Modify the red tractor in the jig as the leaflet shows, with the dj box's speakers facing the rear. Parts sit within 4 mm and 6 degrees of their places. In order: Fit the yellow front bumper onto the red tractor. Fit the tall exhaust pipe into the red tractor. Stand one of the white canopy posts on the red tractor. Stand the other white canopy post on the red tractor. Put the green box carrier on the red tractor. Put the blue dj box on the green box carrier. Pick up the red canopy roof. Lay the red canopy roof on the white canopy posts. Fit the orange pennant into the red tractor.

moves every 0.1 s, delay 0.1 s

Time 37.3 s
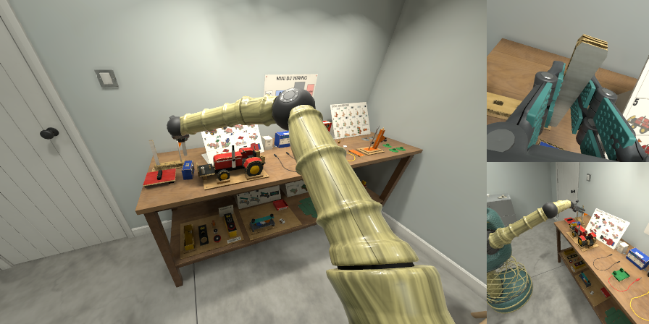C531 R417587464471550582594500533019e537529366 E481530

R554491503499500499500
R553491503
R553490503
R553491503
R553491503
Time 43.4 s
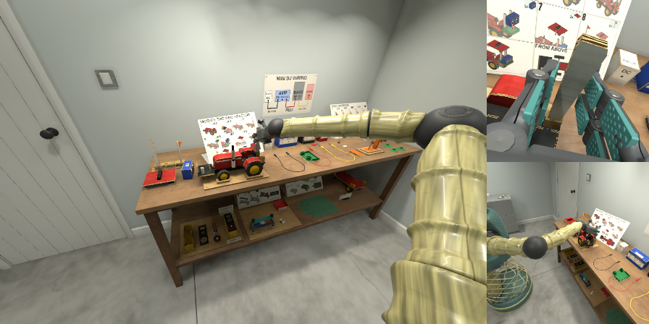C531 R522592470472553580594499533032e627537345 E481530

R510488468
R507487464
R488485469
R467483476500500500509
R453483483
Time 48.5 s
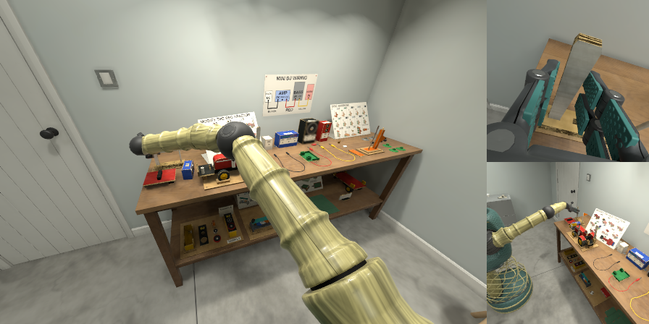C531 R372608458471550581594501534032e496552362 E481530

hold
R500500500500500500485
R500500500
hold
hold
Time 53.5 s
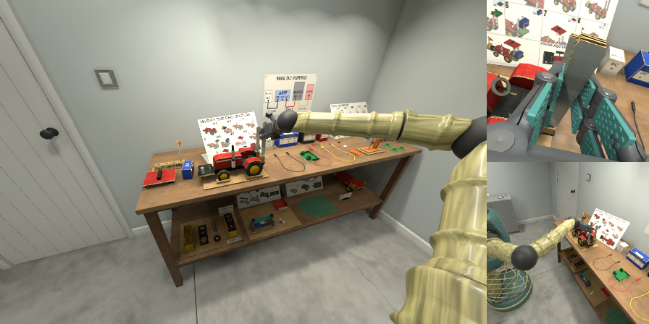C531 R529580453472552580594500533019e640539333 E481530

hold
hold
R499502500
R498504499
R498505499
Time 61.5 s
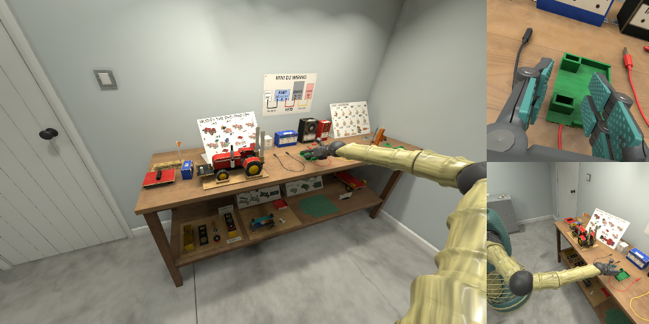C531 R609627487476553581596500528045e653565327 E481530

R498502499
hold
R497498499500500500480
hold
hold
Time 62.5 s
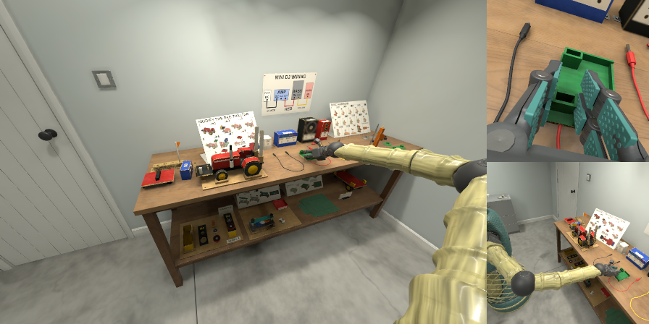C531 R607628487476553581596500528026e650564327 E481530

R497476498
R498480498500500500500
R498485499
R498492499
hold
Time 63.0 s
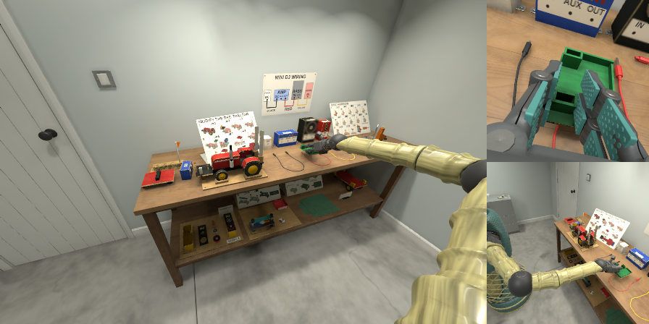C531 R607618487476554581596500528026e652563325 E481530

hold
hold
hold
hold
R501501499
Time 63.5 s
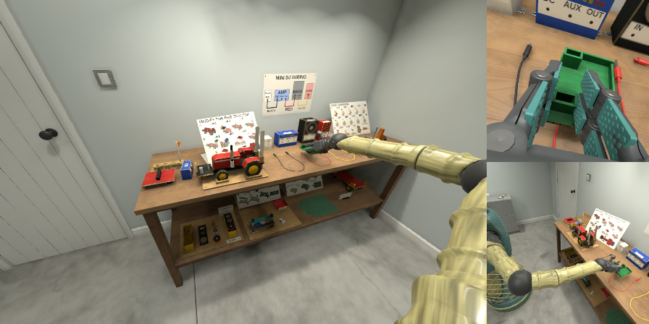C531 R608617487476553581596500528026e653563326 E481530

R501501500
hold
hold
hold
R499499498
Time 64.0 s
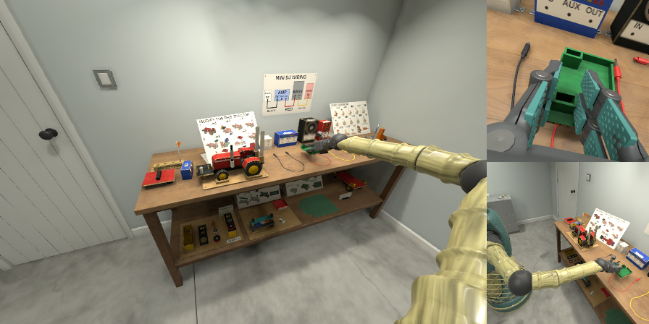C531 R609617488476553581596500528026e653563326 E481530

R496497497
R489490494
R479482489
R470473484
R463468481500499500500
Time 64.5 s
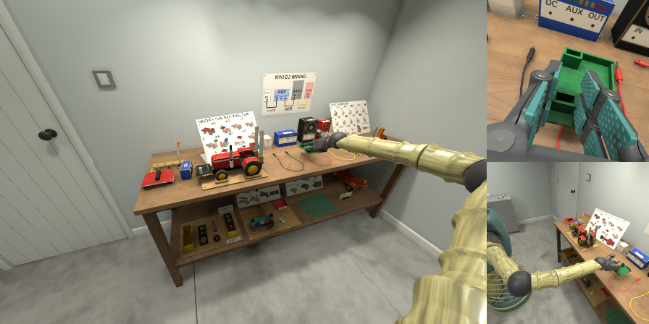C531 R604614485476553581596500528026e652561324 E481530

R460465480
R460465479
R460466479500499499500
R460467480
R462467481499499500500
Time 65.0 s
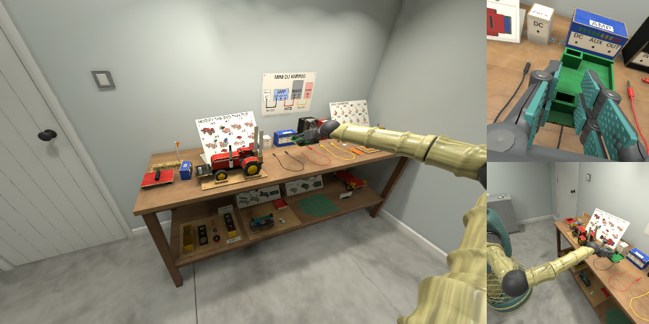C531 R584595474476553581596500529026e652555321 E481530

R463467481499499500500
R465468481
R467469482500499500500
R468469483
R470471484
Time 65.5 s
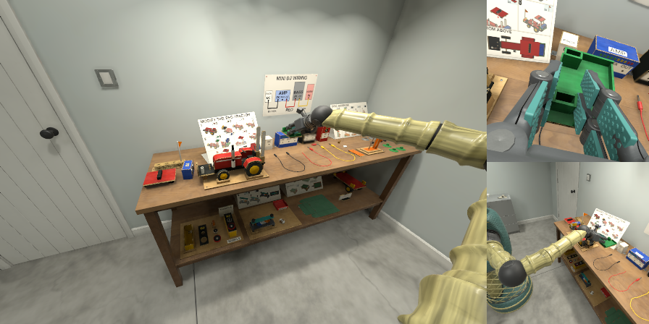C531 R567576465475553581595499530026e654547322 E481530

R471472485
R472474485500499500500
R476479488
R482485491
R489496494
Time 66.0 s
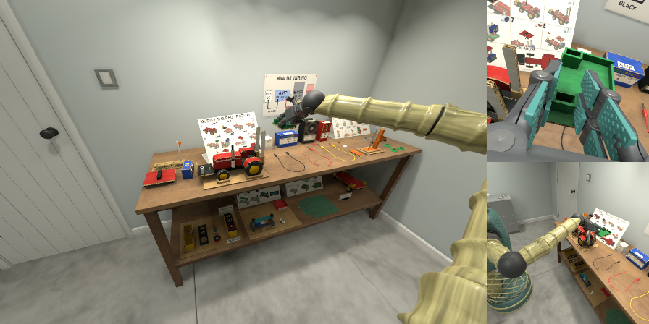C531 R552562457474553581595499531026e649538323 E481530

R493502496
hold
hold
R499499500
hold
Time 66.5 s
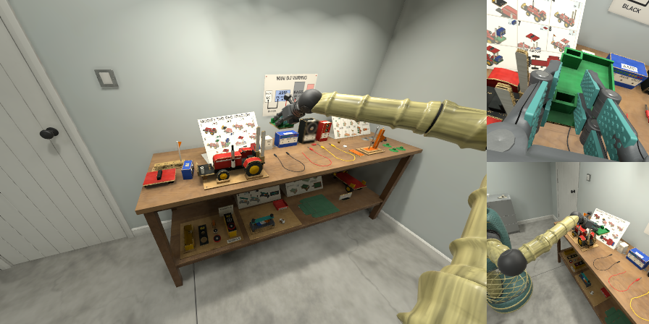C531 R548562455474553581595499531026e648537323 E481530

hold
hold
R499498499
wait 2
R500499500
hold
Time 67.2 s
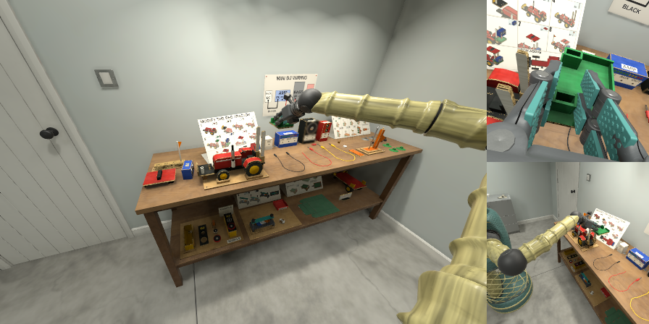C531 R548561455474553581595499531026e648536323 E481530

hold
R491500498e497499504
R480500497500500499500e491494508
R471500496
R469501495
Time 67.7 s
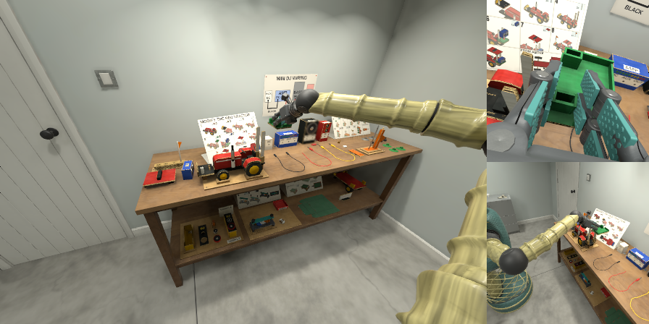C531 R544562455474553581595499531026e646535325 E481530

R471501495499500500500
R475500496
R479500497
R483501498
R490503499
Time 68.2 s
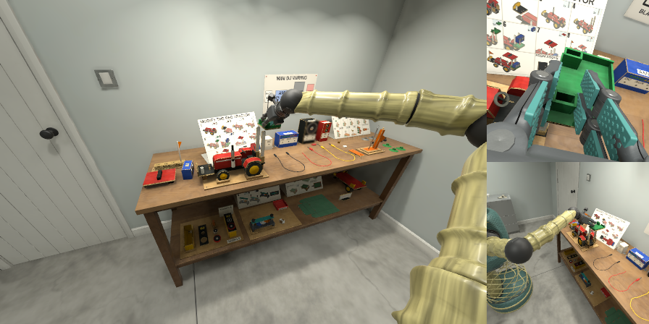C531 R530562453475554580595499531026e638529330 E481530

R496506499
R499508499
R499508500
R499505500
hold
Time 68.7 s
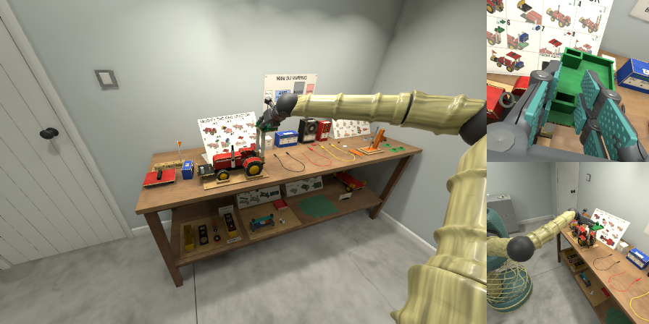C531 R527566453475554580595499531026e636529331 E481530

hold
hold
R500509499
R500519499
R499525500
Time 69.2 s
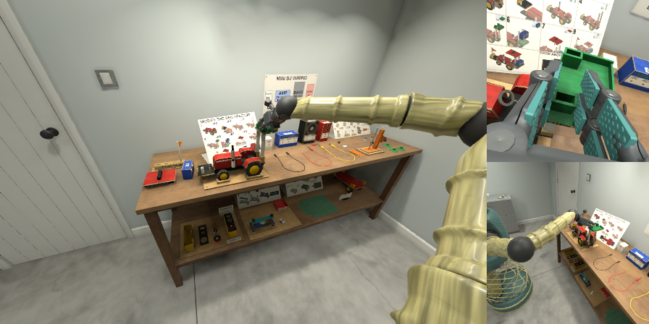C531 R528569453475554580595499531026e637529332 E481530

R499528500
R500530500500500499500
R500534500
R500536500
R500536500
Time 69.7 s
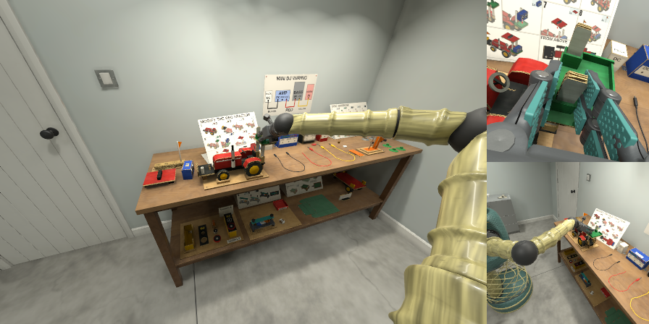C531 R527586453475554580595498531026e637535335 E481530

R500531499
R499527499
R499522500
R500516500
R500508499
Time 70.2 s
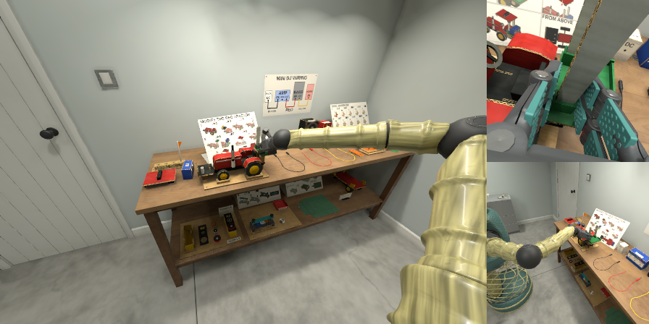C531 R527601453475554580595498531026e637541338 E481530

hold
hold
hold
hold
R499499500500500500517
hold
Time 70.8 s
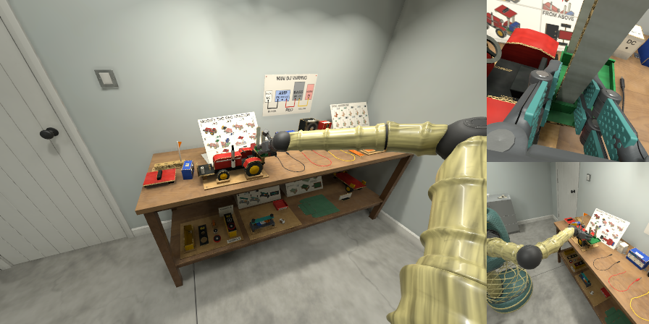C531 R528602453475555580595498531027e637542338 E481530

hold
R500500499
hold
hold
R502492490
R505485479
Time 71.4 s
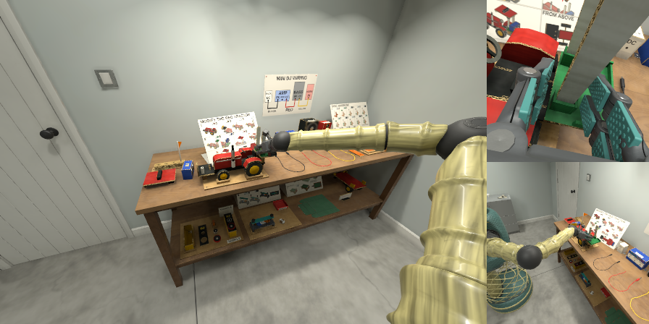C531 R528602453475555580595498531044e637542338 E481530

R505478470500499500500
R498477467498497499500
R479481469495492498500
R460485473493486497540e487479502
R452487477492484496540e480475507
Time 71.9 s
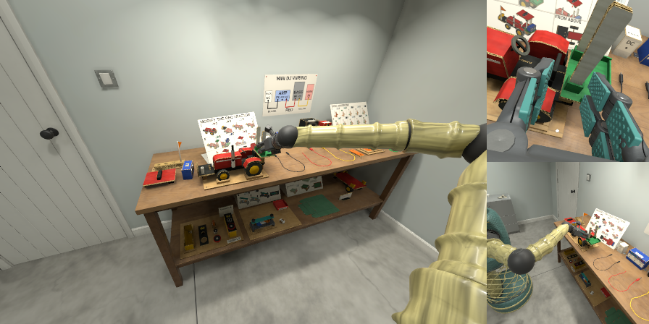C531 R526592438471557577593498536044e643539331 E481530

R451487479491483496540e474473510
R451486481491483495540e471473512
R451487484492483495529
R451488488492483495500
R451489490493482494500
